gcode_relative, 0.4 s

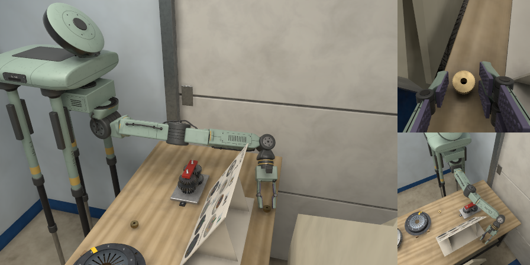R 976 -49 31, 22 -66 -72, -95 -32 1, 39. Base. Camera 1111 -1110 925, -32 82 -48, 93 36 -2

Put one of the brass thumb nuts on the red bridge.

G91 G1 X0.7 Y-2.5 Z-2.0 A0.0 B-0.4 C0.0 S24.4
